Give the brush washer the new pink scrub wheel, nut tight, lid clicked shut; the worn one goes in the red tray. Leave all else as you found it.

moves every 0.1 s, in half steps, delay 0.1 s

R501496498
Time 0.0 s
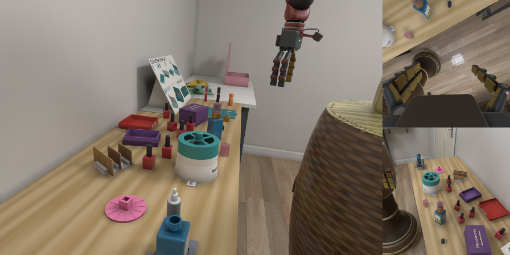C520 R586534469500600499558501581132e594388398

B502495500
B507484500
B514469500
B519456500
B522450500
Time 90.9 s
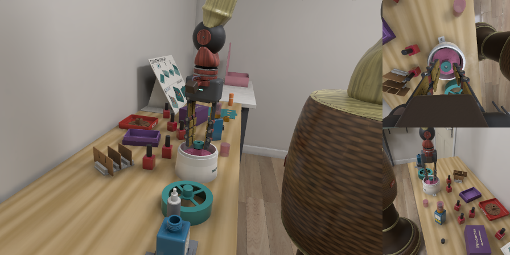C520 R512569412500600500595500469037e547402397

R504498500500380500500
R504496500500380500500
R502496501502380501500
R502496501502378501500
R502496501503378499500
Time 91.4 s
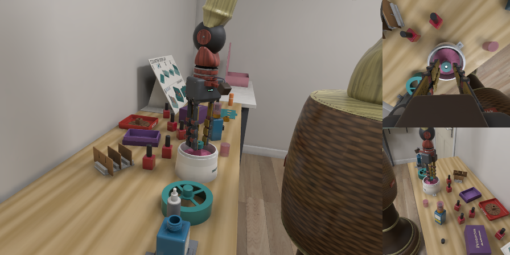C520 R512569412500600500575500566037e547402397

R502496501501380498500
R502498501500380500500
R502498501500380500500
R504498500502380501500
R503496499502380501500
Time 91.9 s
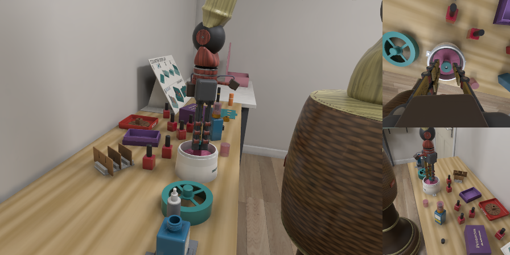C520 R512569412500600500480500598037e547402397

R503496499502380501500
R502496501502380501500
R504498502503380499500
R504498502503378499500
R502496501501378498500
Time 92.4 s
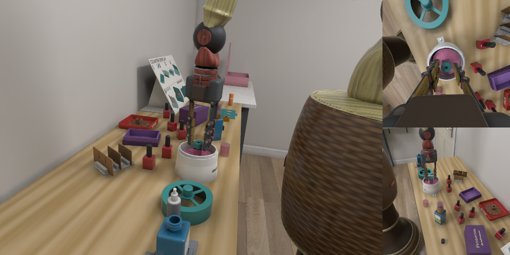C520 R512569412500600500405500532037e547402397

R502496501500380500500
R502496501500380500500
R504498500502388501500
R503496499502426501500
R503498499500470500500
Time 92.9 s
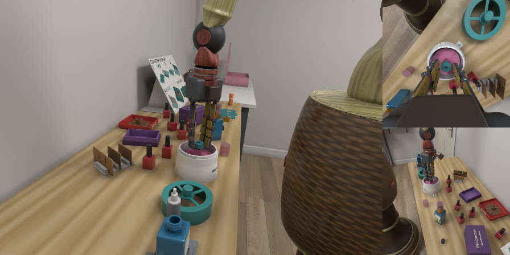C520 R512569412500600500422500437037e547402397

hold
R504498502500500500463
hold
hold
R503496499
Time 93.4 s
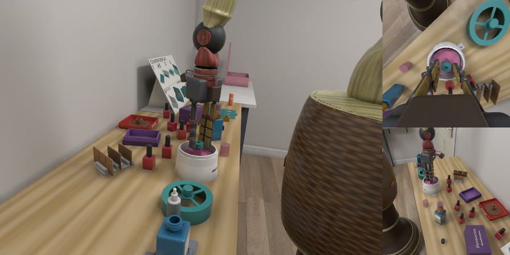C520 R512569412500600500426500433037e547402397

hold
hold
hold
hold
hold
hold
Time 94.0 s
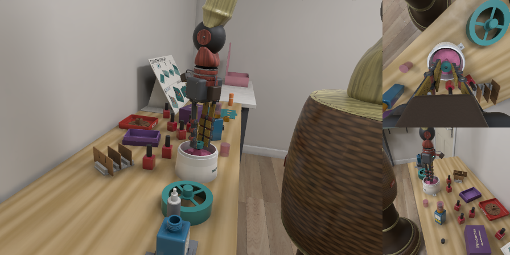C520 R512569412500600500426500433028e547402397

hold
hold
R502496501500508500500
R502496501500546500500
R502496501499590502500
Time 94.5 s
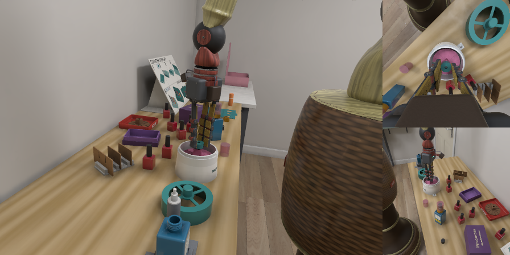C520 R512569412500600500423500436027e547402397

R502498501499614502500
R502498501497620501500
R502496501497620501500
R502496501497622501500
R504496500499620502500
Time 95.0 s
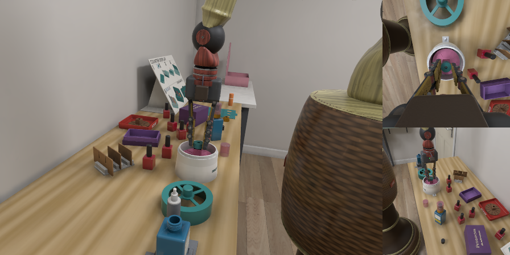C520 R512569412500600500404500528027e547402397

R504496500499620502500
R503496499499620502500
R503496499499622502500
R503496499499622502500
R503496499499620502500
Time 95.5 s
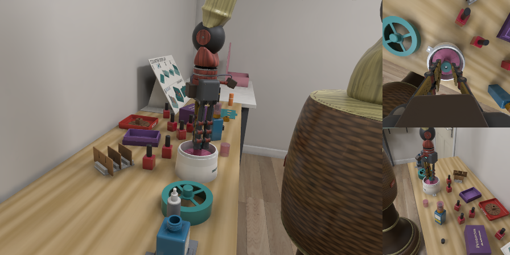C520 R512569413500600500477500597027e547402397

R503496499499620502500
R503498499499620502500
R503498499499620502500
R503498499497620501500
R503496499497620501500
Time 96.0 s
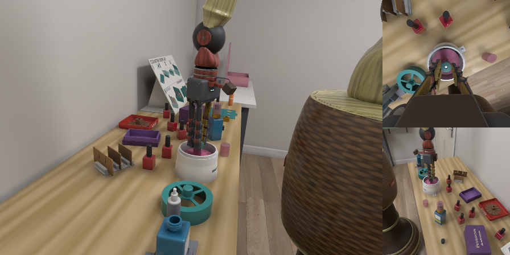C520 R512569413500600501572499569027e547402397

R503496499499622502500
R503496499499622502500
R503496499498620504500
R503496499498620504500
R502498501498620504500
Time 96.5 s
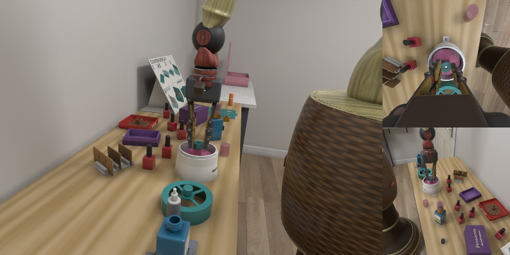C520 R512569412501600500596500473027e547402397

R502498501499620502500
R502498501499614502500
R502496501499576502500
hold
hold
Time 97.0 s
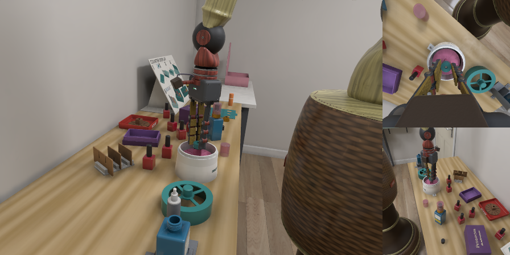C520 R512569412500600500543500410027e547402397

hold
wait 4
R504496502502500501510
hold
hold
hold
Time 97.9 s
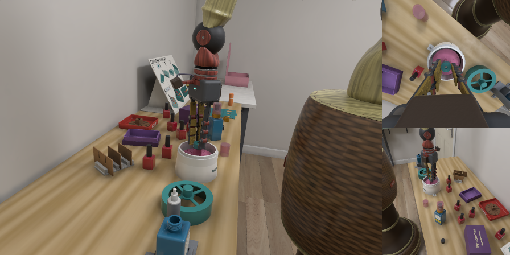C520 R512569412500600500543500410027e547402397

hold
R503496499
R503496499500476500500
R503496499500430500500
R503498499500394500500
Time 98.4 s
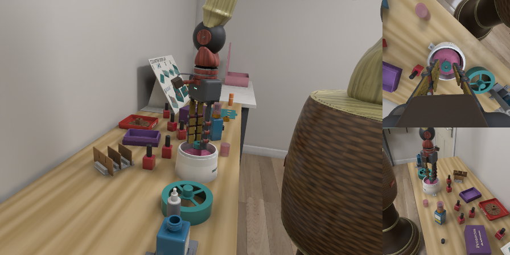C520 R512569412500600500552500415037e547402397

R502498501500382500500
R504498502500380500500
R504496502502380501500
R504496500502380501500
R503496499503380499500
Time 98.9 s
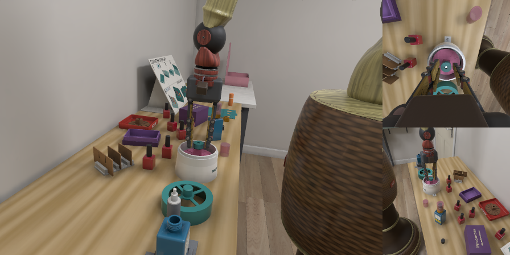C520 R512569413499600500600501500037e547402397

R502498501501380498500
R502498501501380498500
R502496501500380500500
R502496501502378501500
R502496501502378501500
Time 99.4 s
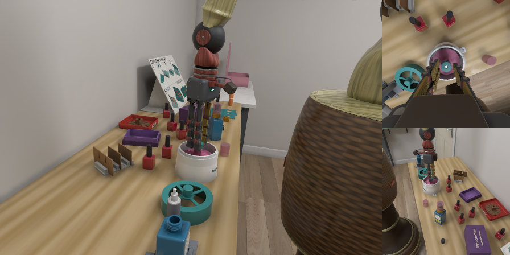C520 R512569412500600500551500586037e547402397

R504498500502380501500
R503496499500380500500
R504496502501380498500
R501496503503380499500
R502498501502380501500
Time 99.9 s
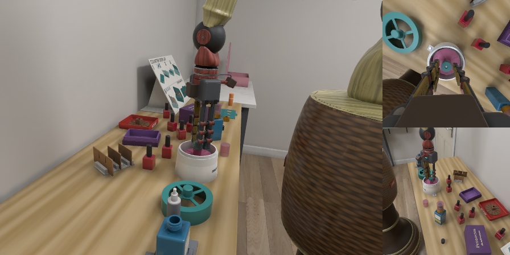C520 R512569413500600500451500587037e547402397

R503498499502380501500
R504498500500380500500
R504496500501380498500
R502496501502380501500
R502496501502378501500
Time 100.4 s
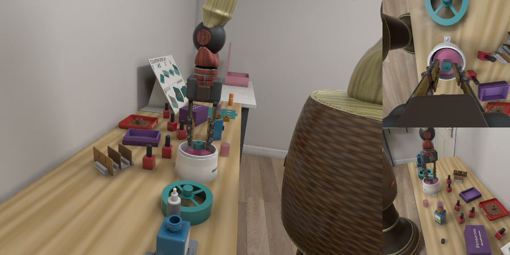C520 R512569412500600500400500502037e547402397

R502498501500378500500
R502498501501404498500
R502498501500450500500
hold
R504496500
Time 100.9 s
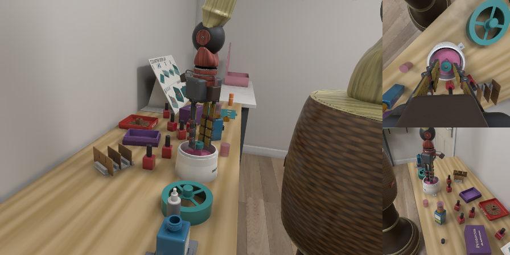C520 R512569413500600500426500433037e547402397

R504496500500500500463
hold
hold
hold
hold
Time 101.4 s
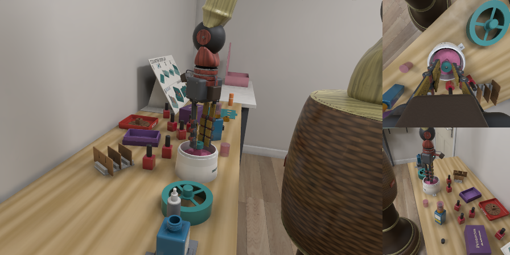C520 R512569412500600500426500433030e547402397

R504496502
hold
hold
R504496502500526500500
R504496502500570500500
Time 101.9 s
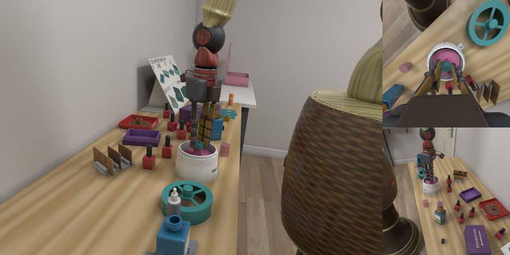C520 R512569412500600500425500433027e547402397

R504496502500606500500
R504496502499618502500
R504496502499622502500
R504496502499622502500
R504496502499622502500
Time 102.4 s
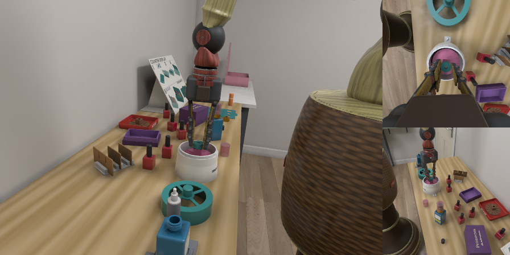C520 R511569412500600500402500518027e547402397

R504496500499622502500
R504496500499622502500
R504496500499622502500
R504496500499622502500
R504496500497620501500
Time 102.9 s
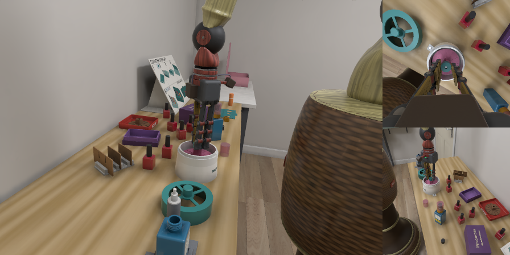C520 R511569413500600500467500594027e547402397

R504496500497620501500
R504496500497620501500
R504496500497620501500
R503496499497622501500
R503496499497622501500
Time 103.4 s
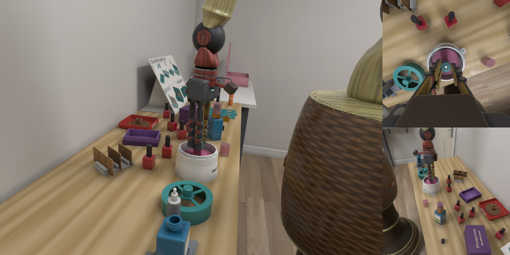C520 R512569413500600501564499577027e547402397

R503496499498622504500
R503496499498620504500
R503496499498620504500
R503496499498620504500
R502496501499620502500
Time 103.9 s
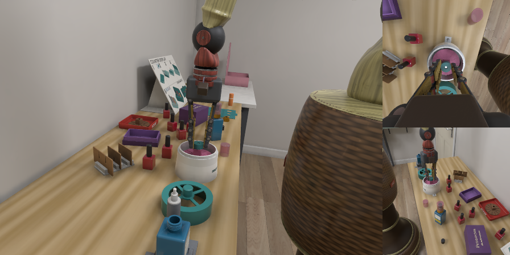C520 R512569413501600500598499483027e546402397

R502496501499620502500
R502496501499622502500
R502496501499596502500
R502496501501552503500
hold
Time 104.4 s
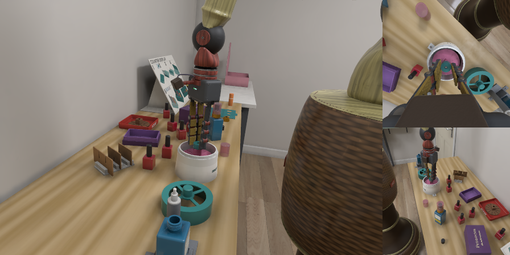C520 R512569412501600500544500410027e546402397

hold
hold
R502496501499500502510
hold
hold
R502496501502498501500
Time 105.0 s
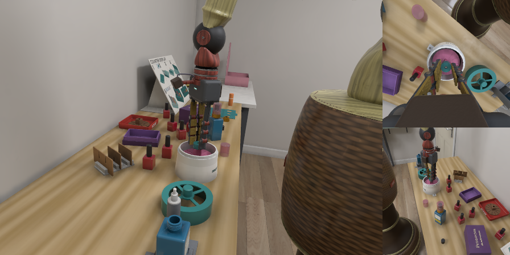C520 R512569412500600499542500409027e547402398

hold
hold
R504498500500476500500
R504498500500432500500
R504498502500396500500
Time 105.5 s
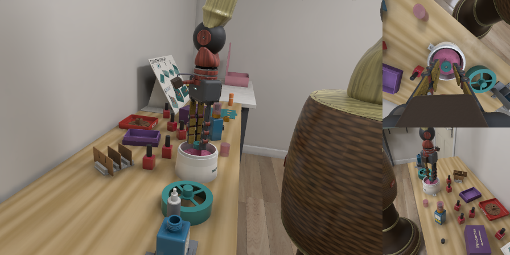C520 R512569412500600500547500412037e547402397

R502496501501382498500
R502496501503378499500
R503496499502378501500
R504498500500380500500
R504498502500380500500
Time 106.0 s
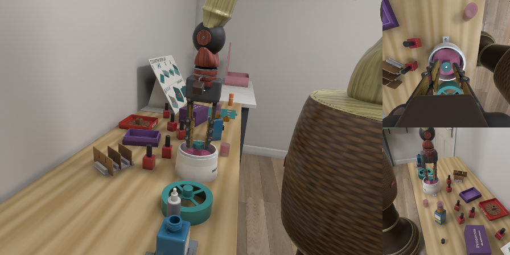C520 R512569412500600500599500490037e547402397

R502498501501380498500
R502496501503380499500
R503496499502380501500
R503496499500380500500
R504496502500380500500
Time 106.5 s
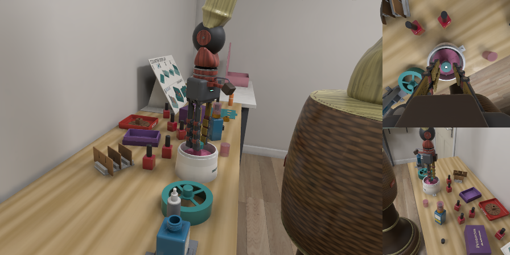C520 R512569412500600500559500580037e547402397

R504498502502378501500
R504498502502378501500
R503498499503380499500
R502496501503380499500
R502496501501380498500
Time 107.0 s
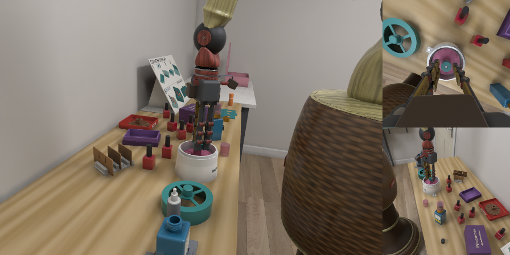C520 R512569413500600500460500592037e547402397

R502496501500380500500
R502496501500380500500
R504498500502380501500
R504498500502380501500
R503498499502380501500
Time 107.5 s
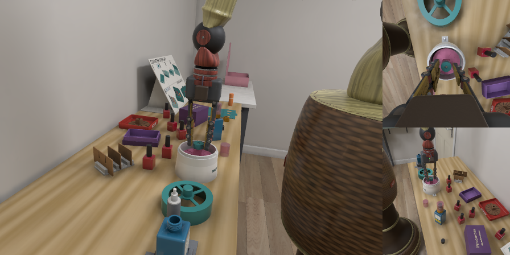C520 R512569413500600500401500512037e547402397

R502496501500380500500
R502496501501404498500
R502496501500448500500
hold
hold
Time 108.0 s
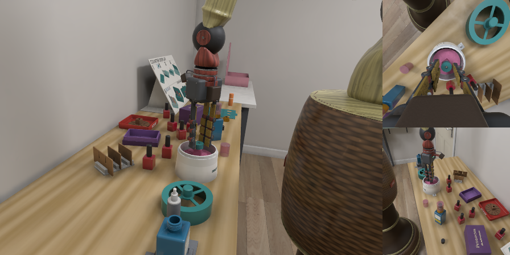C520 R512569412500600500426500433037e547402397

R504498500500500500463
hold
hold
R502496501
hold
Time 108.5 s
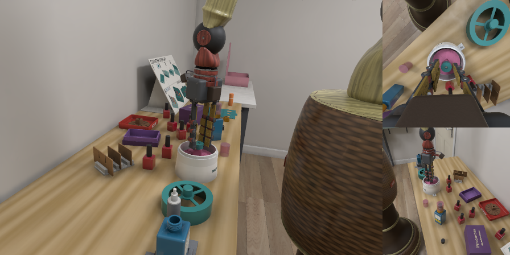C520 R512569412500600500426500433037e547402397

hold
hold
hold
hold
hold
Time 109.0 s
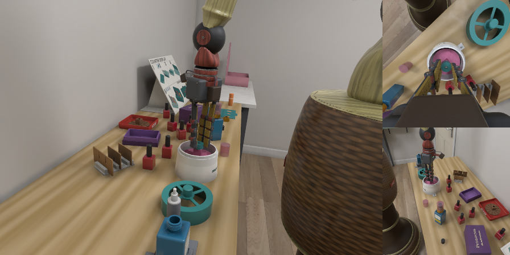C520 R512569412500600500426500433027e547402397

R504498502500524500500
R504498502500568500500
R504498502500602500500
R504498502499614502500
R504498502499616502500
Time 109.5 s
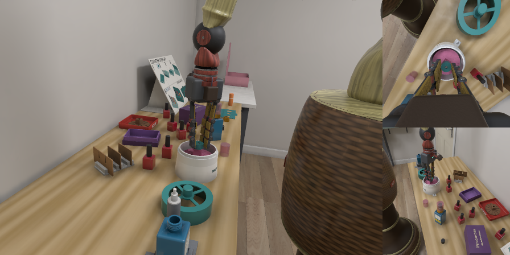C520 R512569412500600500406500466027e547402397

R504498502499616502500
R504498502497616501500
R504498502497616501500
R504498502499618502500
R504498502500618500500
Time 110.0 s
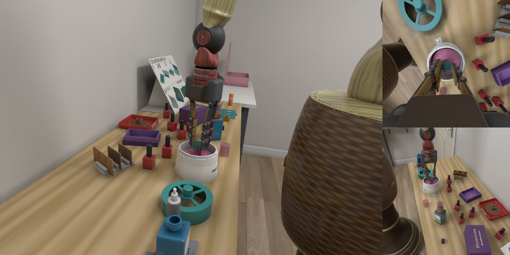C520 R512569412500600500420500561027e547402398

R504498502499616502500
R504498502499616502500
R504498502499616502500
R504498502500616500500
R504498502498616499500
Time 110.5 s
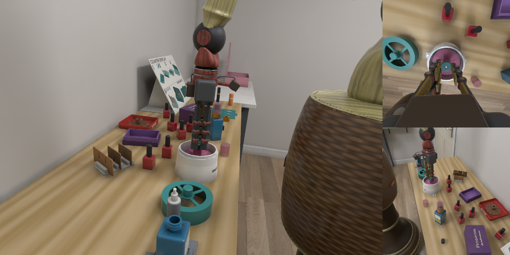C520 R512569412500600500509500600027e546402397

R504498502497616501500
R504498500499618502500
R504498500499618502500
R504498502497616501500
R504496502497616501500
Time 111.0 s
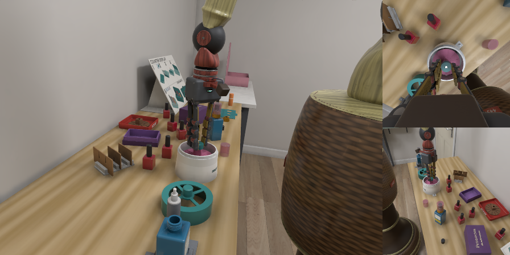C520 R512569412500600500589500545027e546402397

R504496502499616502500
R504496500499616502500
R504496500499616502500
R504498500499616502500
R504496500499616502500
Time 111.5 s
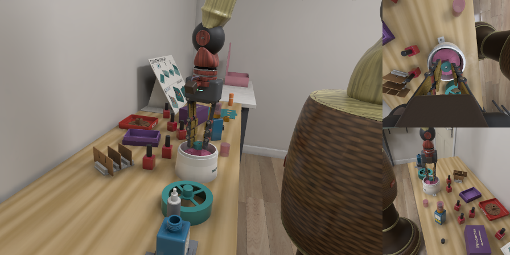C520 R512570412500600500586500449027e546402398

R504496500499616502500
R504496500499616502500
R504496502500618500500
R502496501500594500500
R501498503500554500500
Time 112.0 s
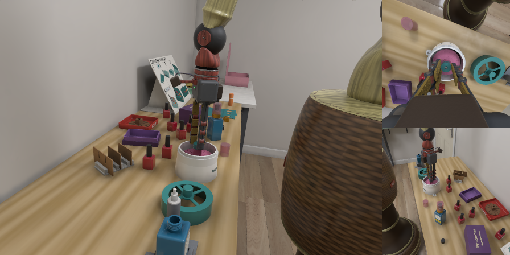C520 R512570412500600500505500400028e546402398

hold
hold
hold
R504496502500502500519
hold
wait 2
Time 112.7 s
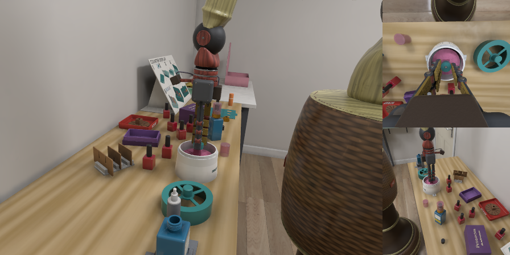C520 R512570412500600500482500402027e546402398

hold
hold
hold
hold
hold
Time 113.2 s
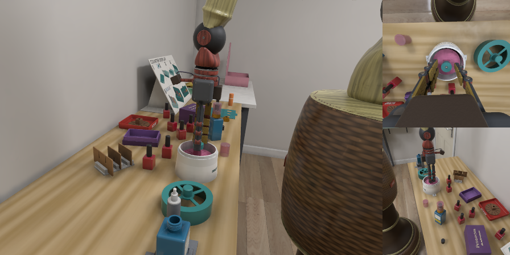C520 R512569413500600500481500402046e546402398

hold
R504480502500498500500
R502462496500494500500
R498450475502468501500
R495456447500440500500
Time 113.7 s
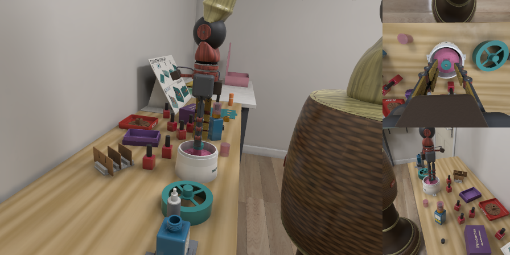C520 R511565412500600500484500401046e548400397

R491472422500416500500
R485488412500404500500
R485498406500394500500
R485498406500390500500
R485500406500388500500
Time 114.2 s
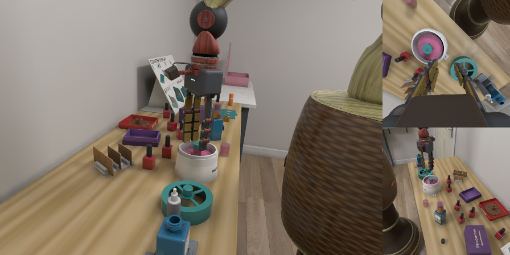C520 R508561392500600501558501419046e550395384

R486504408498388499500
R489522416498390499500
R492538431498396499500
R495546456498406499500
R498542479498422499500
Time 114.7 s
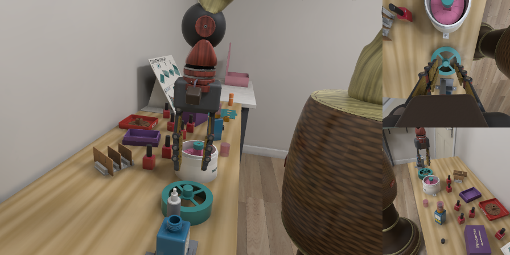C520 R505566372500600501600500499046e545398372

R500526496499452502500
R503508499499480502500
hold
R504496500
hold
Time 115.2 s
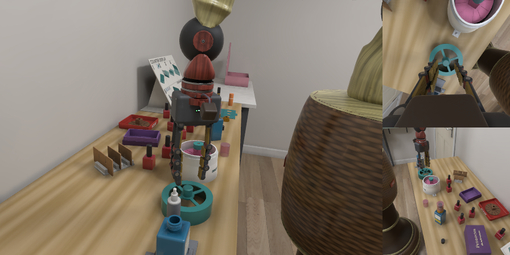C520 R505571370500600500596500528046e540403371

hold
hold
R502498501
hold
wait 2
R504520502
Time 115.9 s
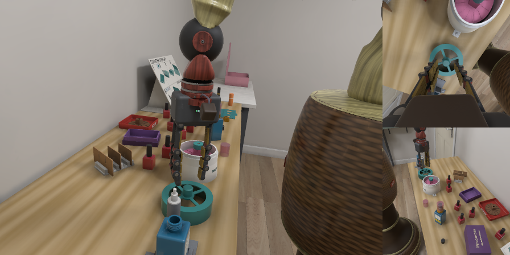C520 R505571370500600500596500528046e540403371

R504542502
R504550502
R500536500
R503518499
R504504500
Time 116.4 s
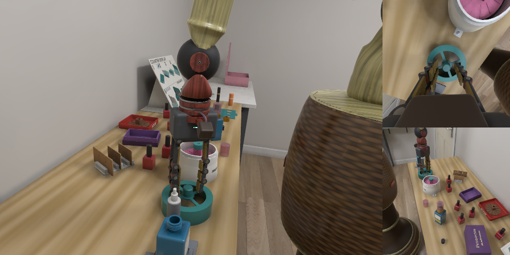C520 R505580370501600500596499528046e534410371

hold
R504496502499500502460
R502498501500500500460
R502498501500500500460
hold
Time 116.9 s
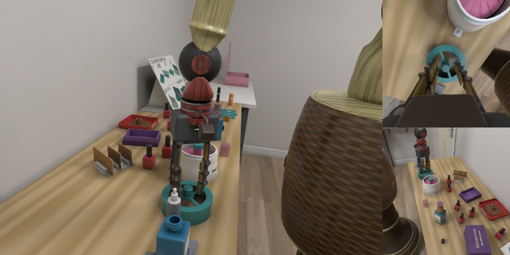C520 R505581370500600500596500528044e534410371

R503496499500500500460
R504496500500500500466
hold
hold
R502496501
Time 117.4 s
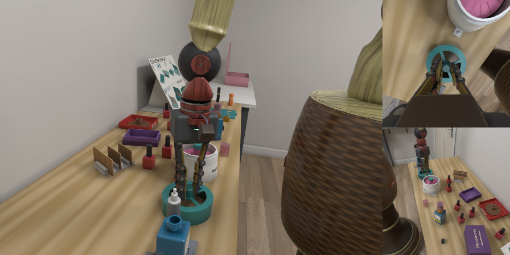C520 R505581370500600500596500528021e534410371

hold
hold
hold
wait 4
R503472499
R504444500
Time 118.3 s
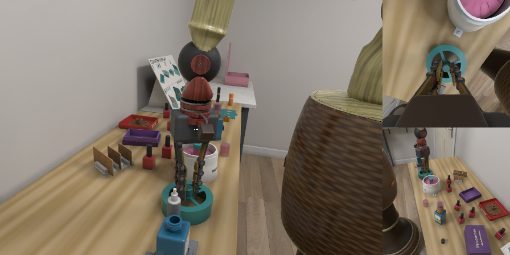C520 R505580370500600500596500528021e534410371

R502412501
R506396505
R506390525
R513402550
R516432582
